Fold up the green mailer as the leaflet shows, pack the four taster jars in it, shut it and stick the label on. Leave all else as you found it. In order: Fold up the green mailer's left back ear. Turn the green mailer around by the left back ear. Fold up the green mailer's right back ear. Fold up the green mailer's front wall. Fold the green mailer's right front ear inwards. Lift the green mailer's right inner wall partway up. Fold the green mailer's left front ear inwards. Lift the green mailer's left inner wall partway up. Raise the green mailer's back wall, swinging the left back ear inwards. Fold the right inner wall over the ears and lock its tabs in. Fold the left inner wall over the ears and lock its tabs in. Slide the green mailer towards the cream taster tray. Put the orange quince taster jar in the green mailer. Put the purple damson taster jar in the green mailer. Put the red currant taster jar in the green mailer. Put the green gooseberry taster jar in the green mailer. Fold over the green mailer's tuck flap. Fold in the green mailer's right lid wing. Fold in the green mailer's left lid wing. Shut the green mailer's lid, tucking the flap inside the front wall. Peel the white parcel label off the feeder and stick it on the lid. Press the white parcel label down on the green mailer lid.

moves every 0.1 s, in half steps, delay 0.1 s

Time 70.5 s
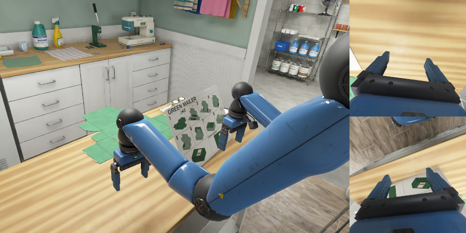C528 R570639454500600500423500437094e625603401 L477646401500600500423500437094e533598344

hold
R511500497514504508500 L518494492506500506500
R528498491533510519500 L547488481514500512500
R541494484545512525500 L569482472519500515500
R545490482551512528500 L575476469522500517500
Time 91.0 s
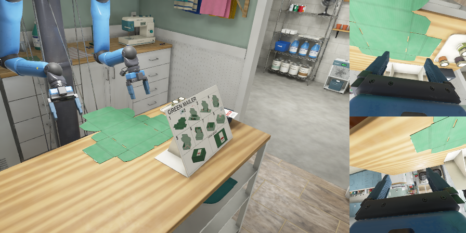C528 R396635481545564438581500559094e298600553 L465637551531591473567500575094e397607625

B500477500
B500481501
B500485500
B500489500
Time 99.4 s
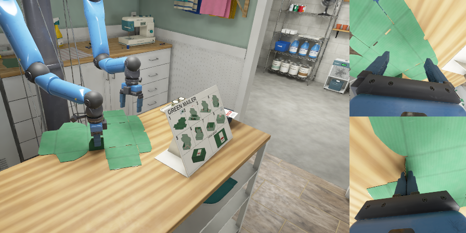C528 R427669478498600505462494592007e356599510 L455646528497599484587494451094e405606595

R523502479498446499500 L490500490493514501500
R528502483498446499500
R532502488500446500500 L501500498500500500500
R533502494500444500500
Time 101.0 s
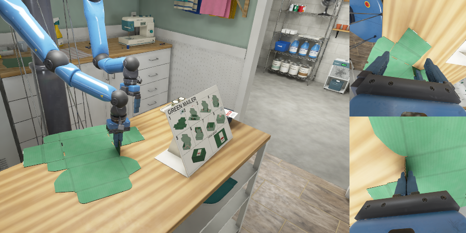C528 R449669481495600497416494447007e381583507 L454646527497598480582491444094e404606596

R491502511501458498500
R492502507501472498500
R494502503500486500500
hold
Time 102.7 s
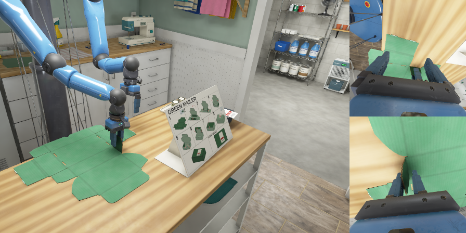C528 R447669483496600495434494425027e376587509 L454646526497598480582491444094e404606596

R491416492501504498540
R479424481499534497540
R468460468498574495540
R460488457499598493539
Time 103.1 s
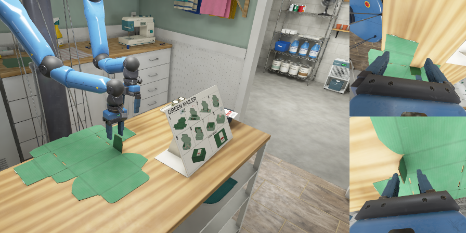C528 R445656481497600496426495432055e371591510 L454646527497598480582491444094e404606596

R454500451499604493500
R453504448501604494500
R453504448501604494500 L499500497500500500494
R452502450501604494500 L477502464498502503500
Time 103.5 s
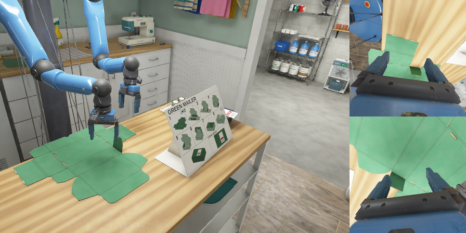C528 R436655470500600497400500503094e364595507 L454646526497598480582491444094e404606596

R452502450501604494500 L448506418493506508500
R453504448504602493500 L433508394492510509500
R453504448504604493500 L432508388492510509500
R454504451505604496500 L432510388490508510500
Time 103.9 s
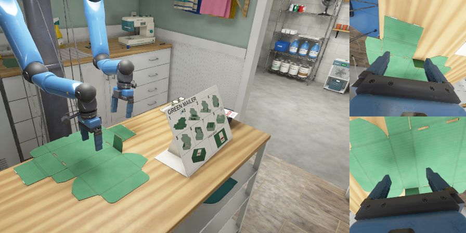C528 R425655459503600498433504574094e357597504 L444647512491597477580493441088e406605590

R456506452506604494500 L433512391490508510500
R454512451506602494500 L434524397489508512500
R452520450507600495500 L436542402489506515500
R447538443507598495500 L440562411488504516500
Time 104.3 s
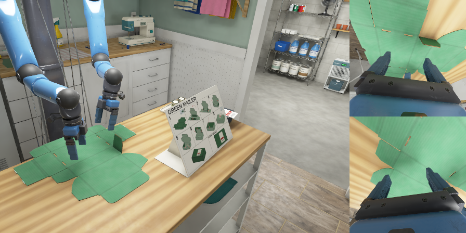C528 R415657448506600498506501600094e351599502 L430651487482594472577496436088e408601577

R442556435507594495500 L445574419488504516500
R459542454505562498500 L465554448493502512500
R484516484503522499500 L490518481
L500502500
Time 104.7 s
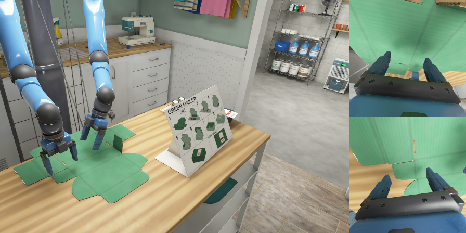C528 R404667436508600500565495576094e348598497 L418665471471590467575500434088e409595564

R502496505 L503498504497500501500
L501498503
hold
hold
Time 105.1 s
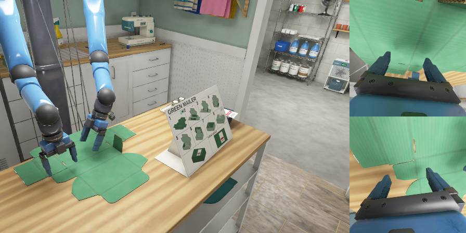C528 R404667436509600499566495575094e348598497 L419665471470589466575500434088e410595564

R499502497 L499500497
L499500497
hold
hold
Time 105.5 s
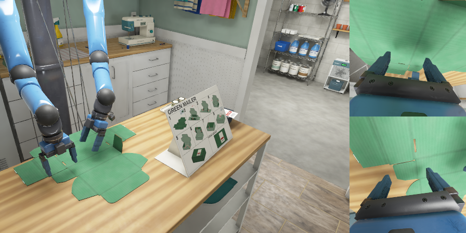C528 R404667435509600500566495575094e348598497 L418665470470589466575500434088e410595564

R499518502501500503500 L496522503
R499538502503500506500 L496544503
R502538501505500507500 L497544501
R503528499506500506500 L500534500
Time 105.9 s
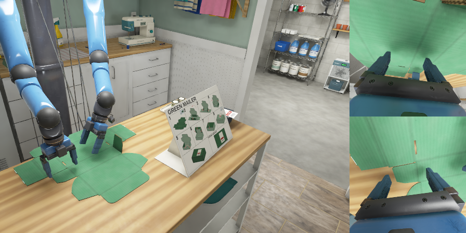C528 R404671436506600501566495575094e349597495 L418670471470589466575500434088e410594563

R501520498 L500530500
R501514498502500501500 L500526500
R503510502 L498530503
R508508502 L500534504
